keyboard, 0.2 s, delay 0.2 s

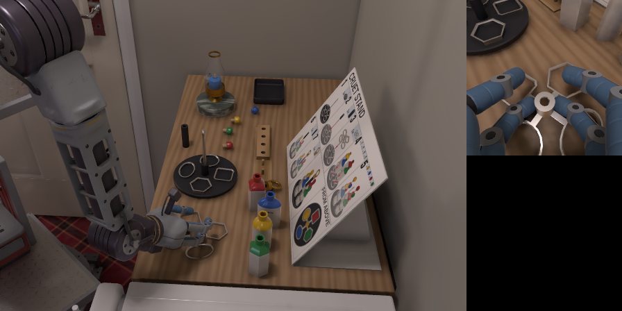R -84 787 735, 49 58 65, 80 0 -61, 36, tips 18 -26 146, 18 26 147, -18 16 150, -18 -16 150. Base. Camera 827, 0 62 78, 100 0 0

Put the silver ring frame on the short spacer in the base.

> d1 r15 w1 e1
